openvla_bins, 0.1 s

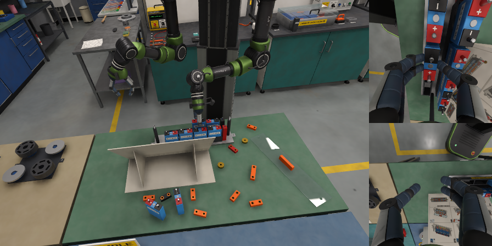R -307 -155 1052, 7 72 69, 99 -16 6, 41, tips 0 -29 146, 12 28 147, -12 28 147. L 75 -9 1093, 8 70 71, 10 70 -70, 20, tips 0 19 144, 12 -18 146, -12 -18 146. Base. Camera 859, -7 -72 -69

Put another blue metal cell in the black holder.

138 137 114 127 121 121 82 128 128 128 128 128 128 128 128 128 128 129 129 128 128 128 10 128 130 130 128 126 130 128 126 129 128 128 128
